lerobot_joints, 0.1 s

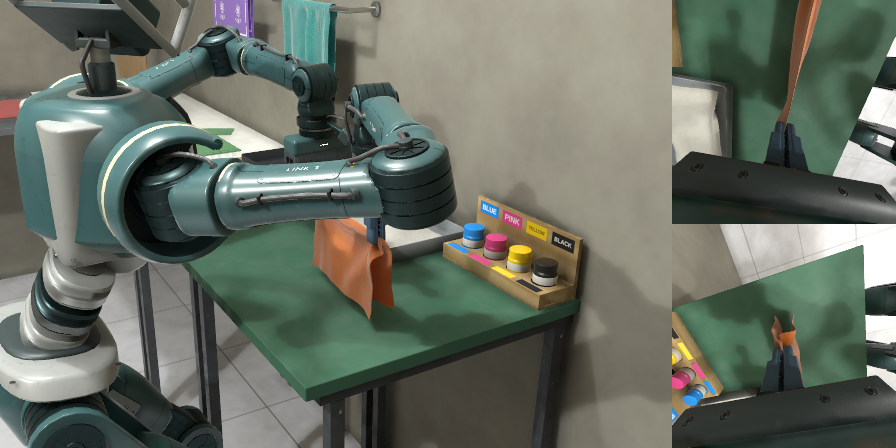R joints 107 55 -93 123 -79 92 -18, 374 -202 955, 5 0 -100, -100 8 -5, 3. L joints 109 15 -96 103 106 -84 -8, 386 -9 955, 4 -1 -100, -100 7 -4, 2. Torso joints 308. Base. Camera -236 -1079 1387, 49 79 -36, 85 -52 0
{"right_j1.pos": 107.0, "right_j2.pos": 55.4, "right_j3.pos": -93.2, "right_j4.pos": 123.2, "right_j5.pos": -78.5, "right_j6.pos": 92.5, "right_j7.pos": -17.5, "right_grip.pos": 2, "left_j1.pos": 109.3, "left_j2.pos": 15.1, "left_j3.pos": -96.2, "left_j4.pos": 102.9, "left_j5.pos": 105.7, "left_j6.pos": -84.4, "left_j7.pos": -8.1, "left_grip.pos": 2, "t1.pos": 308.4, "forward.pos": 0.0, "left.pos": 0.0, "turn_left.pos": 0.0}

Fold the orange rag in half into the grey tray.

{"right_j1.pos": 106.9, "right_j2.pos": 45.1, "right_j3.pos": -92.9, "right_j4.pos": 117.3, "right_j5.pos": -80.4, "right_j6.pos": 90.9, "right_j7.pos": -14.4, "right_grip.pos": 4, "left_j1.pos": 110.8, "left_j2.pos": 23.0, "left_j3.pos": -97.9, "left_j4.pos": 105.3, "left_j5.pos": 104.0, "left_j6.pos": -84.4, "left_j7.pos": -12.6, "left_grip.pos": 4, "t1.pos": 308.8, "forward.pos": 0.1, "left.pos": 0.1, "turn_left.pos": 0.0}
